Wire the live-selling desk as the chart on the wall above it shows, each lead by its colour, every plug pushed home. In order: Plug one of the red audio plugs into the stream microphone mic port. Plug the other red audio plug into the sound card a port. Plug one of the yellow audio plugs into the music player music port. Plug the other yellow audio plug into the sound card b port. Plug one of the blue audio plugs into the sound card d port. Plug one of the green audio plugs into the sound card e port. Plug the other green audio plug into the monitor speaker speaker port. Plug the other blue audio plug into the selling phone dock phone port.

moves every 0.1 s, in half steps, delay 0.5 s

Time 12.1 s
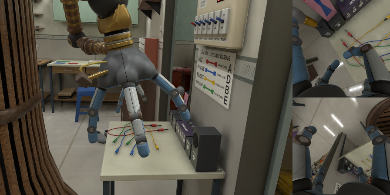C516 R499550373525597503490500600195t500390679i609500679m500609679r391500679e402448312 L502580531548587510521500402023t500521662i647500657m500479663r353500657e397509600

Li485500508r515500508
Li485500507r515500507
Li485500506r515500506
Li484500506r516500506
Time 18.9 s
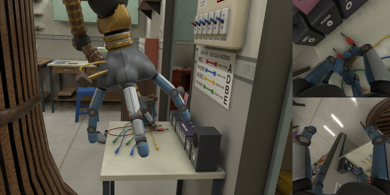C516 R498550373525597503490500600195t500390679i609500679m500609679r391500679e402448312 L516616532555583500517489402023t500521663i473500610m500479662r515500640e405513593

hold
Lt500492505m499506500
Lt500489501
Lt500487499m499506500
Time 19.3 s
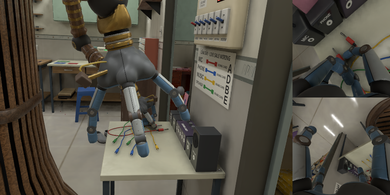C516 R498550373525597503490500600195t500390679i609500679m500609679r391500679e402448312 L516616532555583500517489402022t500521663i473500610m501480662r515500639e405513593

Lt500489498m500511491
Lt500486496
Lt500484492
Lt500482488
Lt500481486
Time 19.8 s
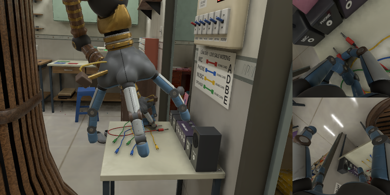C516 R498550373525597503490500600195t500390679i609500679m500609679r391500679e402448312 L516616532555583500517489402010t500513665i473500610m500484662r515500640e405513593

Lt500481486
hold
Lt500482486
hold
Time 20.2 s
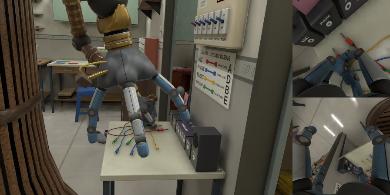C516 R498550373525597503490500600195t500390679i609500679m500609679r391500679e402448312 L516616531555583500517488402007t500507666i473500610m500480663r515500640e405513593

hold
L498502506
L498496506
L499482504500500500500e505492512
